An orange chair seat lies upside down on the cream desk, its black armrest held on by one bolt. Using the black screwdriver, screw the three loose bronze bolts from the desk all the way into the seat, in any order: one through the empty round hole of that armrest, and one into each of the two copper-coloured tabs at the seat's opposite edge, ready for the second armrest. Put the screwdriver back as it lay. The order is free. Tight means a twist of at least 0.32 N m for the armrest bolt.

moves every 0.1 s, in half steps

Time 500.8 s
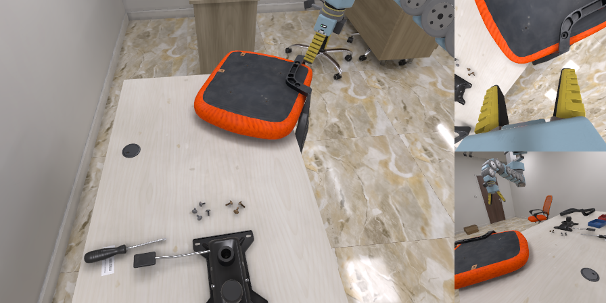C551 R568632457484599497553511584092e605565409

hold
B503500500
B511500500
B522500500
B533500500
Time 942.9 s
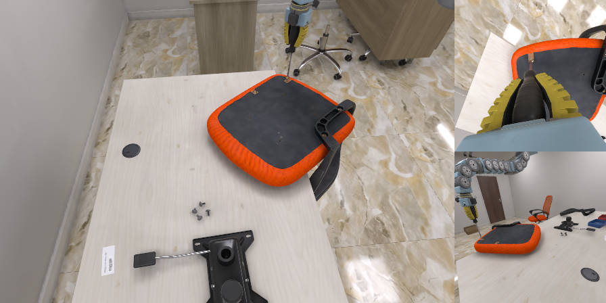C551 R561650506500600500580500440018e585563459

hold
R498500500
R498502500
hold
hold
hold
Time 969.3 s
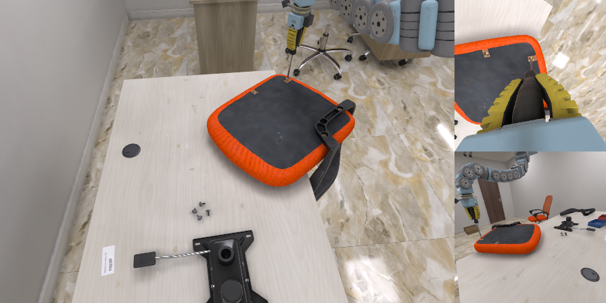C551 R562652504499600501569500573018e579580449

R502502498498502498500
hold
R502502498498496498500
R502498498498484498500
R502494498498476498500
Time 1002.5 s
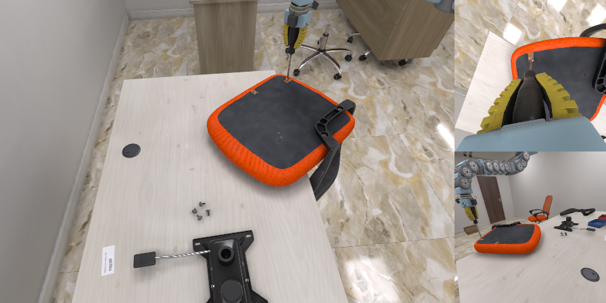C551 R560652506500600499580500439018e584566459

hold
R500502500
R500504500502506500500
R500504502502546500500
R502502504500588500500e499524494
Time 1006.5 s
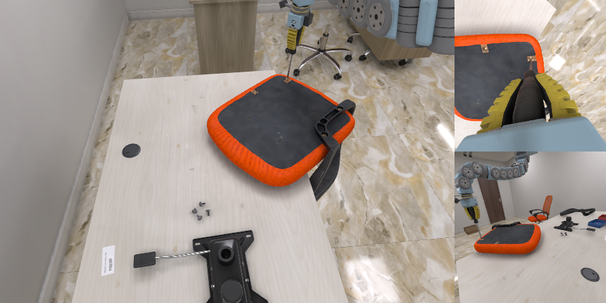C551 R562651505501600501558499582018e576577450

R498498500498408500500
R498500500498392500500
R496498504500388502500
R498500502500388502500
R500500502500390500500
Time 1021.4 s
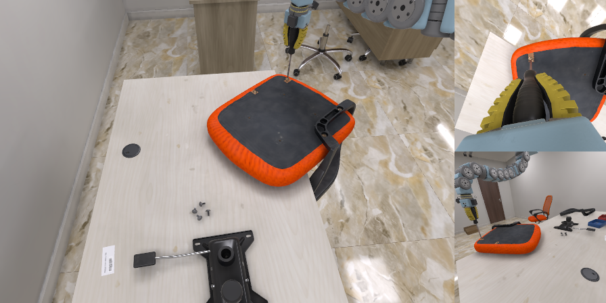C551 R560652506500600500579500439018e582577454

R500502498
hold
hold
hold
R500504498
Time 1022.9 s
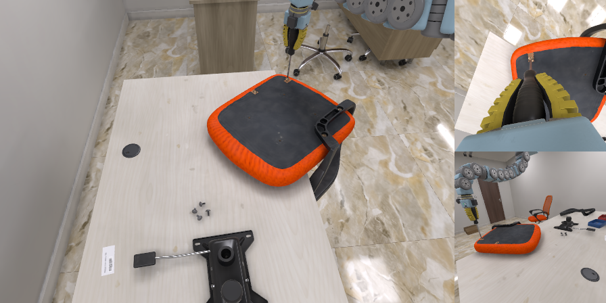C551 R560652506500600500579500439018e581578453

hold
hold
R500502500
R500504500500506500500
R500504502500546500500
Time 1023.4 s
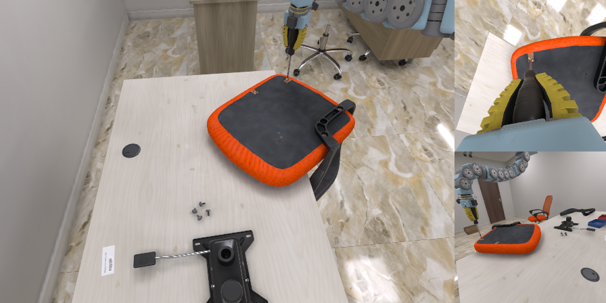C551 R560653506500600500575500434018e581578453

R502504502500588500500
R502504502500604500500
R504504502500608500500
R504504500500610500500
R506504499500610500500
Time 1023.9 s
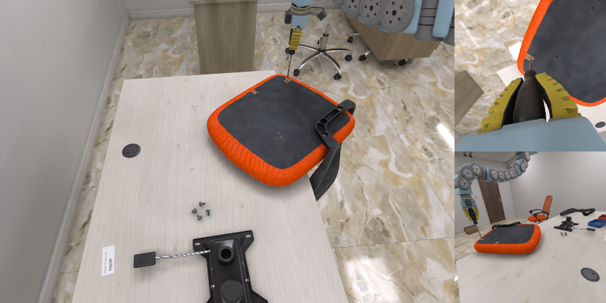C551 R561653507499600500495500400018e581579453

R504504500500608498500
R504504500498610498500
R506504497498610498500
R506504495498608498500
R504504496498610498500
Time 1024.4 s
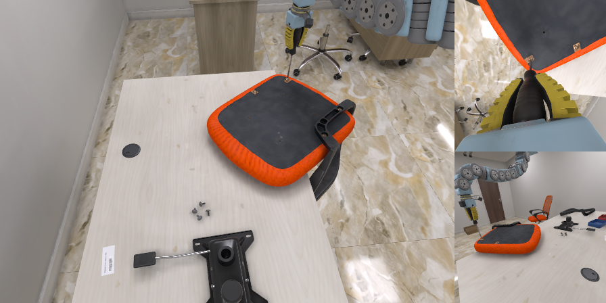C551 R562653507500600500407500464018e580579453

R504504496498610498500
R504504496498610500500
R503504494500612500500e481482494
R501504494500612498500e473468497
R499504494498610498500
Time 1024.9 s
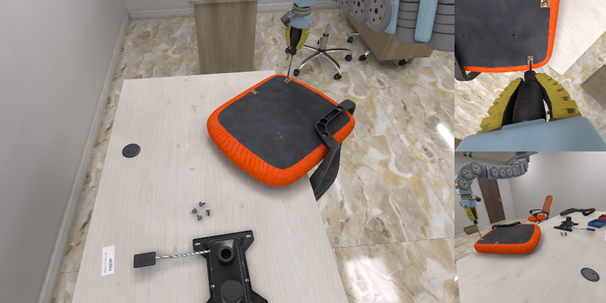C551 R563653506499600500423499564018e577575452

R500502496498608498500
R499502492500608498500e481462506
R499502494500608498500
R500504496498610500500
R500504496498608500500
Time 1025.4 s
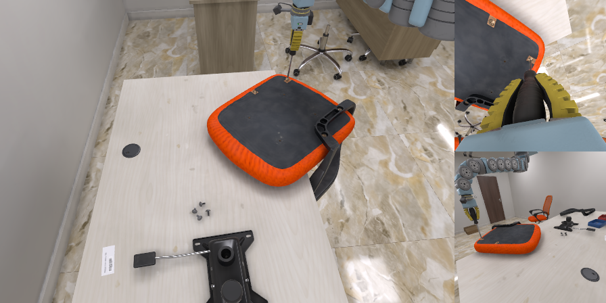C551 R562653505500600500517500598018e572565453

R500504496500606500500
R498504496500600500500
R500504498498564500500
R502504500498522500500
hold
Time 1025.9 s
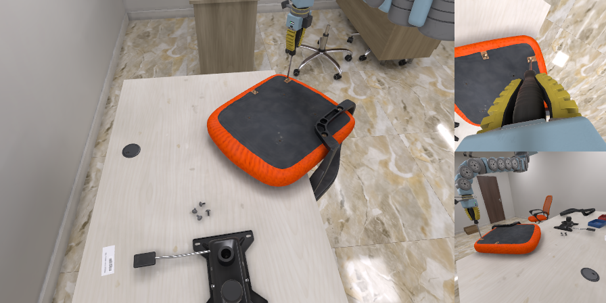C551 R562653505500600500569500572018e572565453

hold
R502498498500486500500
R502494498500476500500
R500492500498482498500
R500492502498486498500
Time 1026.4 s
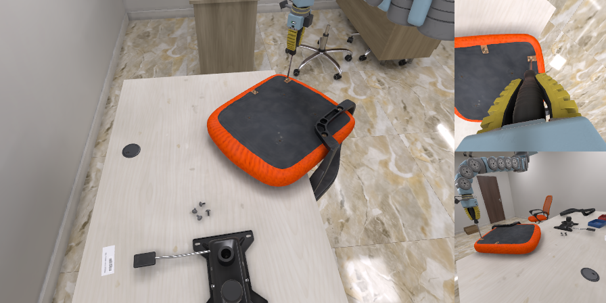C551 R562652505500600500560500580018e572564453

R500496502500454500500
R498498502500414502500
R498498502500398500500
R498496502500396500500
R498498502500394500500
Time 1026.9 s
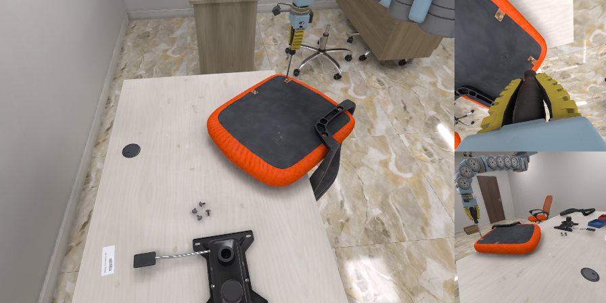C551 R562652505500600500480500598018e572562454

R498498502500390500500e502476516
R498500500500390500500
R500498500500390500500
R500500500498390500500
R498496502498388500500
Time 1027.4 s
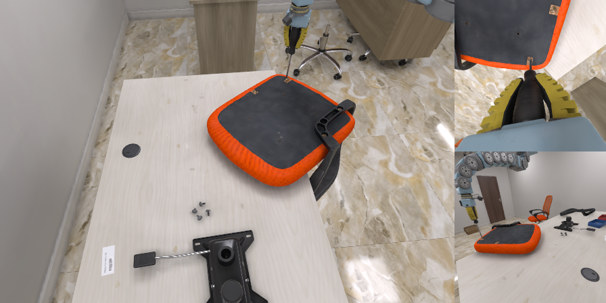C551 R561651506501600500404500529018e573556458

R500500500498390500500
R500500500498390502500
R500500502500388502500
R498498502500390502500
R496498502500390500500
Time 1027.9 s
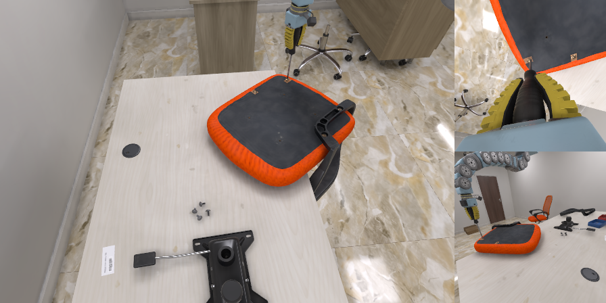C551 R561652505500600500421500438018e577554461

R498500502500390500500
R500502500500390502500
R502502498498390502500
R500500500498390500500
R498500502500388500500
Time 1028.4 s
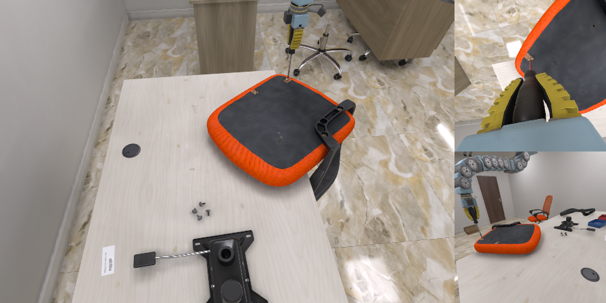C551 R560651506501600500527499404018e582560460

R500502500500390502500
R500504500500394502500
R502500504502428500500
R500500500500470500500
hold
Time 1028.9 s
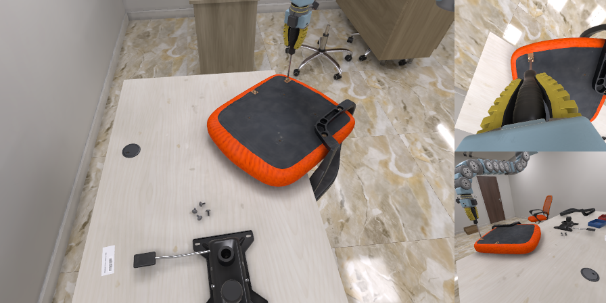C551 R561652506500600500580500440018e584565459

hold
hold
R498502498
hold
R498504498
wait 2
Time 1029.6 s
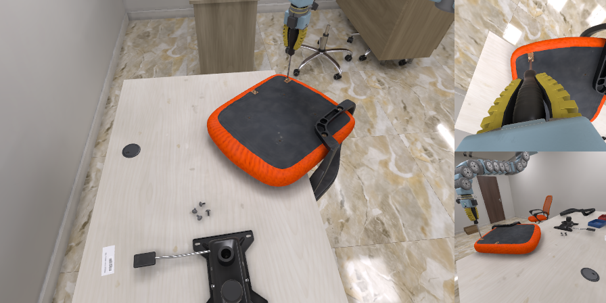C551 R560653506500600500580500440018e584565459

hold
R500502500
R500504500500508500500
R500504502500546500500
R502504504500586500500
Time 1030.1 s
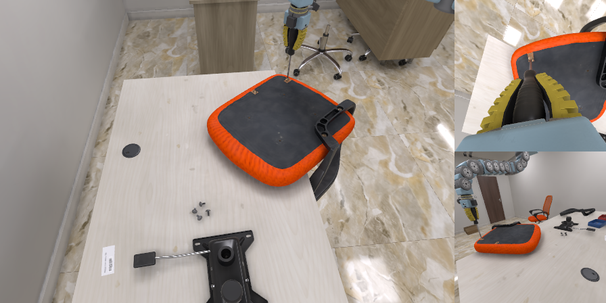C551 R560653506500600500569500428018e584566458

R502504504500604500500
R504504504500610500500
R504504502500612500500
R504504500500614498500
R506504501500616498500
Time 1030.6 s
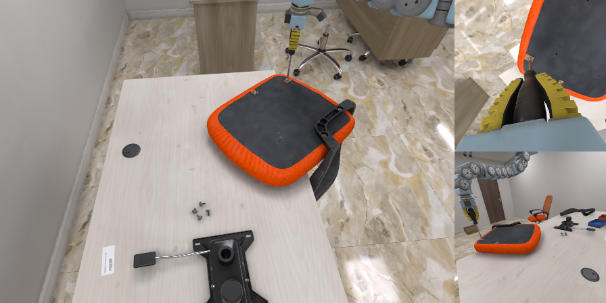C551 R561653507499600499473499404018e583574456

R506504499500614498500
R504504500502612500500
R504504500500612498500
R504504500500610498500
R504504500500610500500
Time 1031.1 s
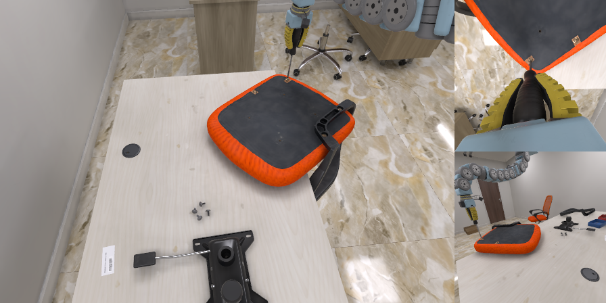C551 R562653507500600499403500478018e581579454

R504504496502610500500
R504504498500610500500
R502504500500610498500
R502504498500610498500
R502504496500608498500
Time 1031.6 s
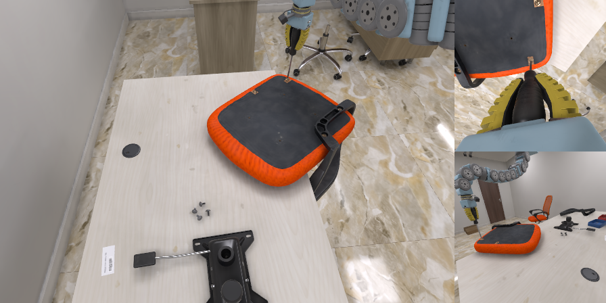C551 R562653506499600500432500574018e581581452

R502504498500608498500
R502504498500610498500
R502504496500610498500
R502504496500610498500
R500504498498610498500
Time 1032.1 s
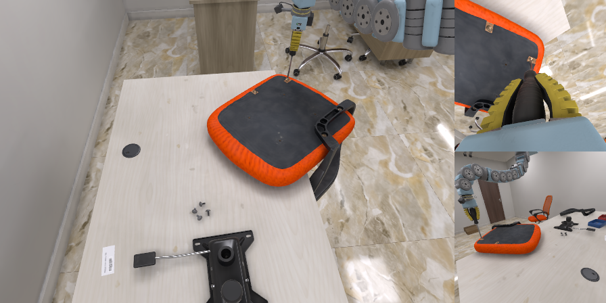C551 R562653505499600501529500596018e579580450

R500504498498600498500e486482504
R500504496500558498500
R502504496500518498500
hold
hold
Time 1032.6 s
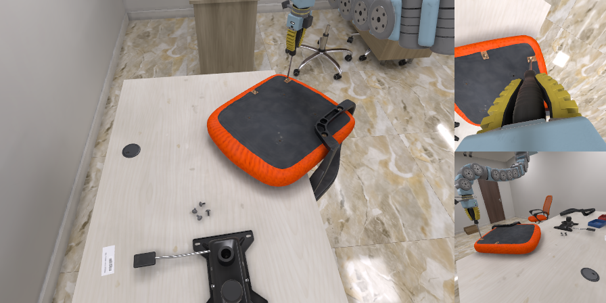C551 R562653505500600500569500572018e578578451

R500498498500486498500
R500494498500476500500
R500492500500482500500
R500494500500486500500
R498496502498452500500
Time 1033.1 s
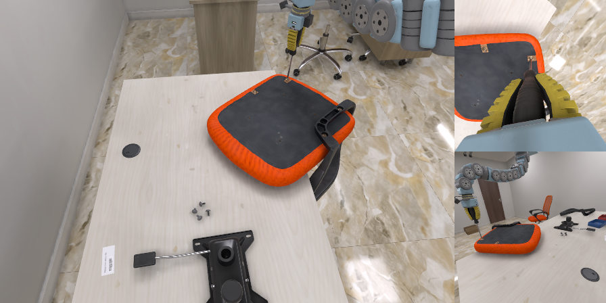C551 R562652504500600500558500581018e578580450

R498498504498410500500
R498496504500392500500
R498498502500390502500
R498500500500390502500
R500500502500390500500
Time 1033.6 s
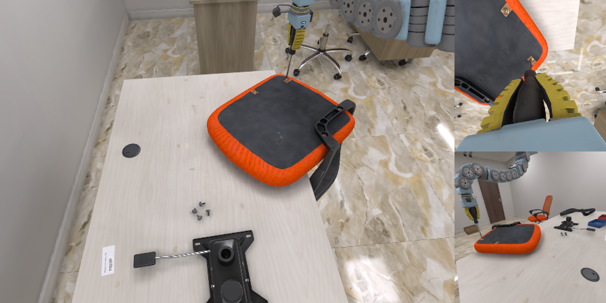C551 R562651505500600500465500594018e579580451

R498502498500390500500
R498500500500390500500
R498502500500390500500
R498500502500390500500
R500498500500390500500
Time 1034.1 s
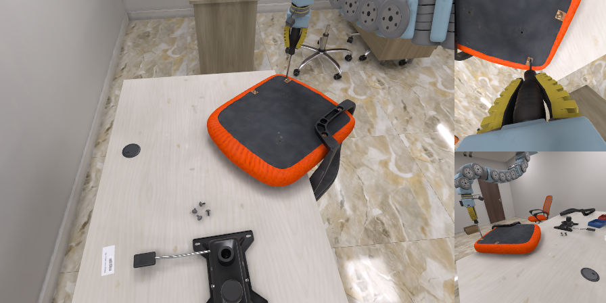C551 R561652505500600500403500525018e580580452

R500498500500390500500
R498500500500388500500
R498500502500388500500
R498500502500390500500
R498498502500390500500
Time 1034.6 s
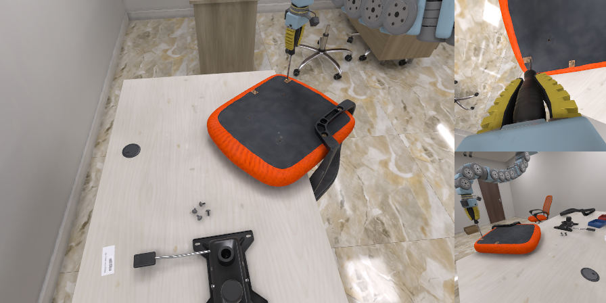C551 R561652505500600500439500420018e581579453

R498498502500390500500
R498496502500390500500e509482507
R500498502500388500500
R500502500500390500500
R498500500500394502500
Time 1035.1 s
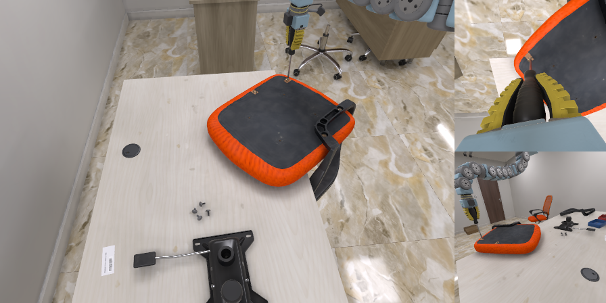C551 R560652506501600500541500409018e583574455

R502500500500400502500
R504500500500434500500
R500498498500476500500
hold
hold
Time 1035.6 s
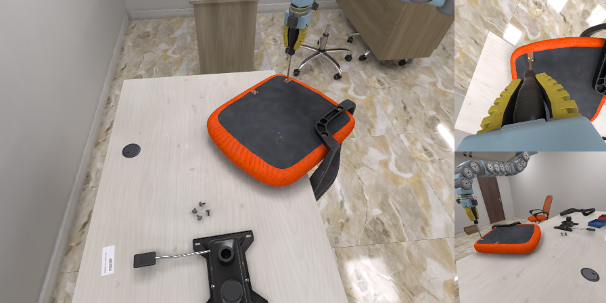C551 R560652505500600500580500439018e585567458

R500498502500500500500
hold
hold
hold
R498500502
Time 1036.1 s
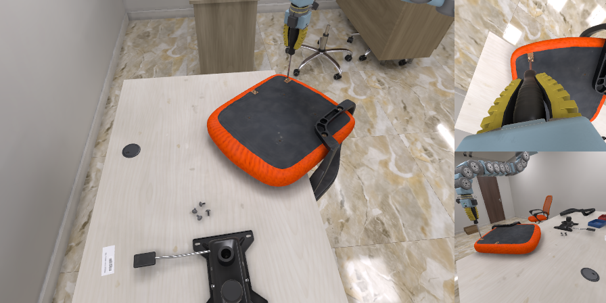C551 R560652506500600500580500439018e585567458

R500502502
R500504500
R500504500
hold
hold
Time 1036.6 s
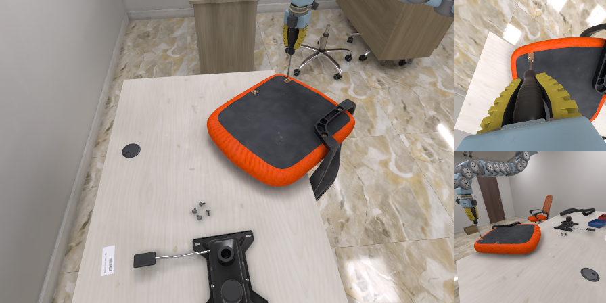C551 R560652506500600500580500439018e584567458

R500502498
hold
R500502498
hold
hold
hold
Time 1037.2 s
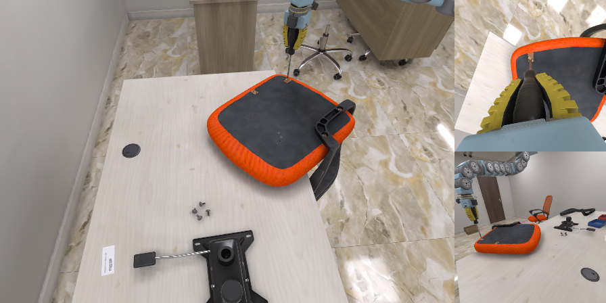C551 R560652506500600500580500439018e584567458

hold
R500502498
hold
hold
R500502498
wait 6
R498502498
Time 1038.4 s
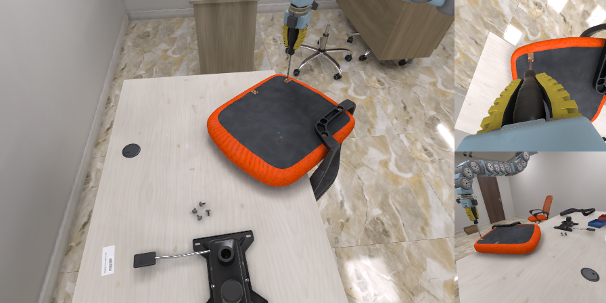C551 R560652506500600500580500439018e585567458

hold
hold
hold
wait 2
R500502500
R500504500500508502500
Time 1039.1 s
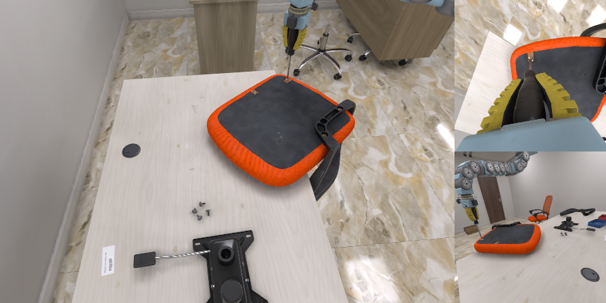C551 R560653505500600500580500439018e584568458

R500504502500548502500
R500504504498592500500e489538489
R500504504500610500500
R502504504500614500500
R506504503500616500500
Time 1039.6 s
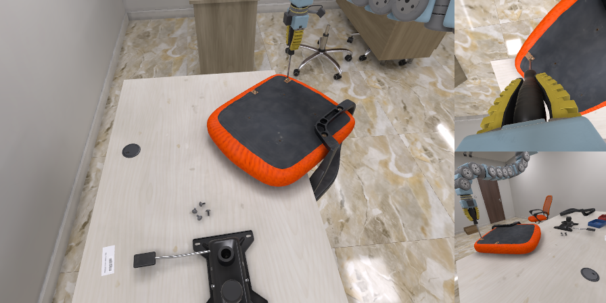C551 R560653507499600500512500401018e583575455

R506504501500614498500
R506504499500612496500
R506504499498610498500
R508504497498610498500
R506504495500608498500
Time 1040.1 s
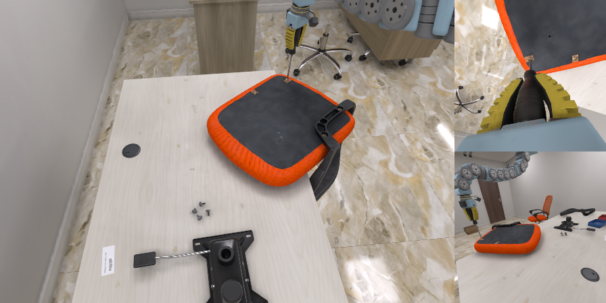C551 R562653507499600500418499442018e581578454

R504504496500608498500
R504504496498608500500
R504504496498610500500
R503504494498608500500
R501504494500608498500
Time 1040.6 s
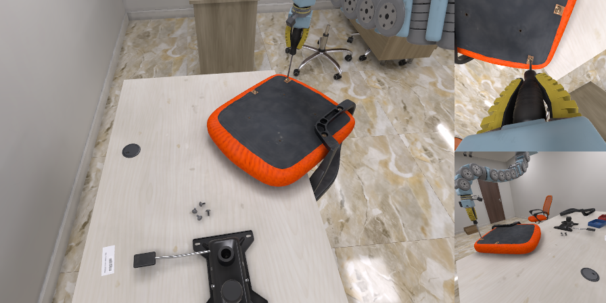C551 R563653506499600500409499541018e580580452

R502504496500608498500
R502504496498608500500
R501504494500610500500
R499504494500610498500e487494493
R499504494498612498500
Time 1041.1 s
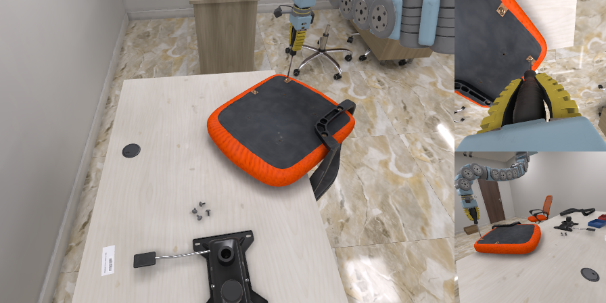C551 R563653505499600500490500600018e578578451

R500504496498612500500
R497504494500606498500
R495502493500590496500
R497502494498552498500
R500502496498516498500
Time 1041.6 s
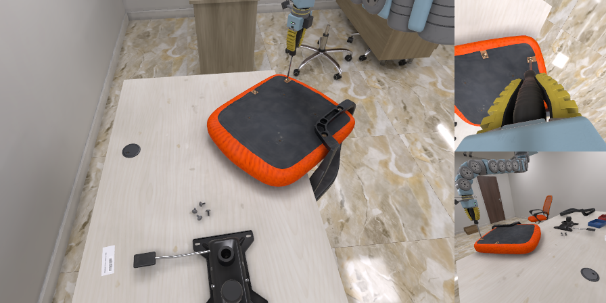C551 R562653505499600501569500572018e573567452

hold
hold
R502498496498486500500
R502494496498474500500
R500492498498482498500
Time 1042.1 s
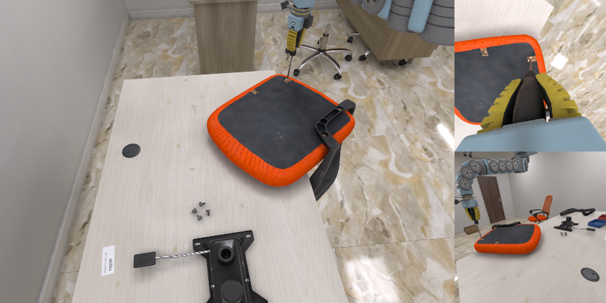C551 R562653505500600501563500578018e572567452

R500492500498486500500e506510499
R500496500498450500500
R500498502500410500500
R498502502500392500500
R500502500500390500500
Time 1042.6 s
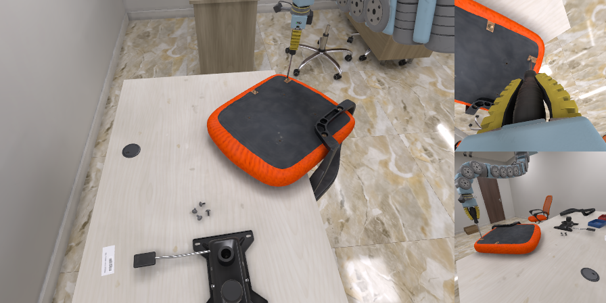C551 R562652505501600500507500600018e575575451

R498502502500390502500
R498502500498390502500
R498498502500390500500
R496498502500388500500
R498502500500388500500
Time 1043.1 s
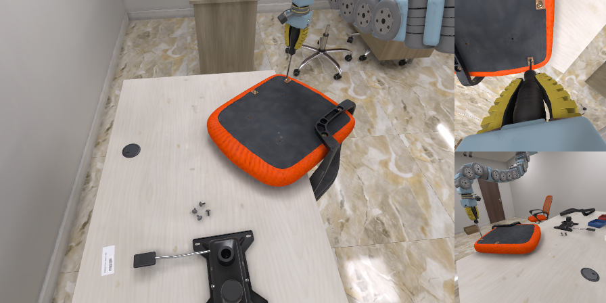C551 R561652505500600500422500563018e579580451

R498500502500390500500
R500500500500390500500
R500500502500390500500
R498502502498390500500
R498500502500390500500
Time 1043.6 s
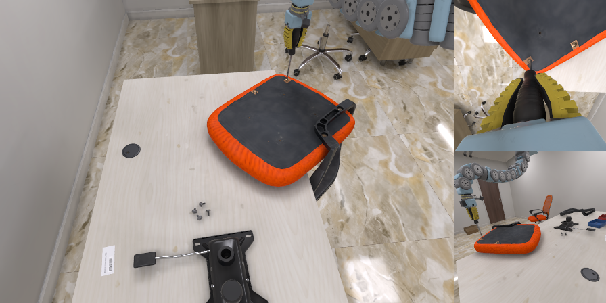C551 R561652505500600499412500453018e580580452

R498496502502390500500
R498498500500390500500
R496500500500388500500
R500498502500388500500
R500500500500390500500
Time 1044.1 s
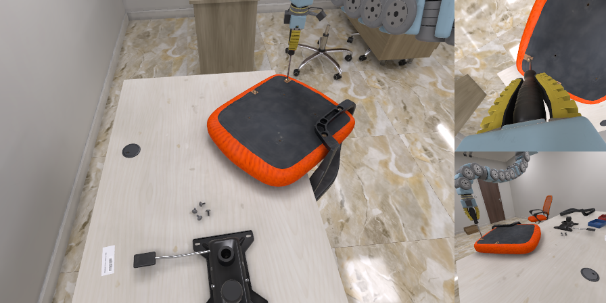C551 R560652505500600500489500401018e581579453

R500498504500390500500
R500500500500390500500
R500500500500398500500
R502502496498438500500
R500498500500478502500
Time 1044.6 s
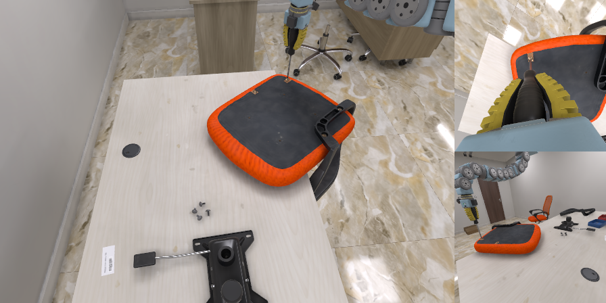C551 R560652506500600500577500436018e582577454

hold
hold
R500500500
R502502498
R502502498
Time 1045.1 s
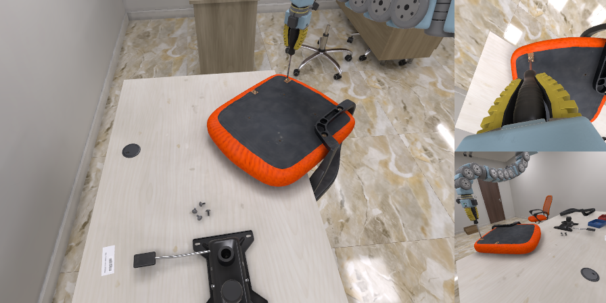C551 R561652506499600500580501439018e583578453

R502504500
hold
hold
R500504498500500498500
hold
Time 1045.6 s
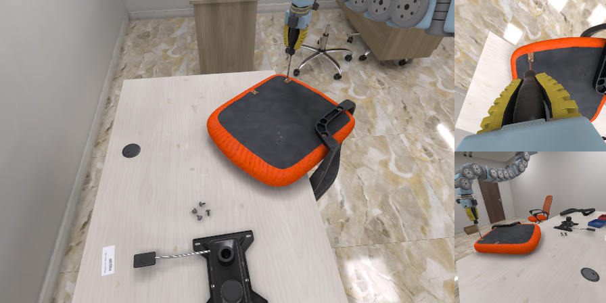C551 R561652506500600500580500440018e583577454

hold
hold
R502502500
hold
hold
hold
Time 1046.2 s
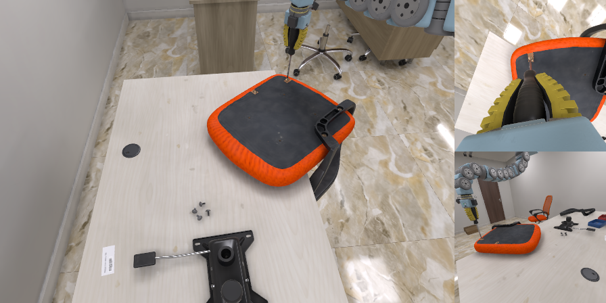C551 R561652506500600500580500440018e583577454

R502504498
hold
hold
R502502500
hold
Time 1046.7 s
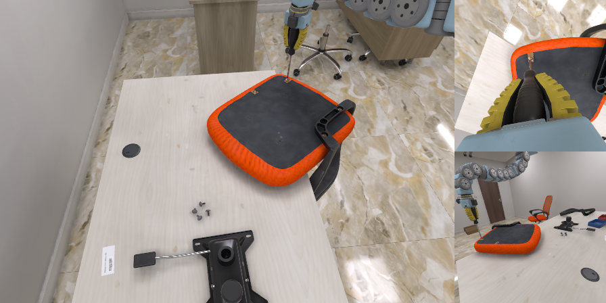C551 R561652506500600500580500440018e583577454

hold
hold
hold
R500500500
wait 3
R502502500
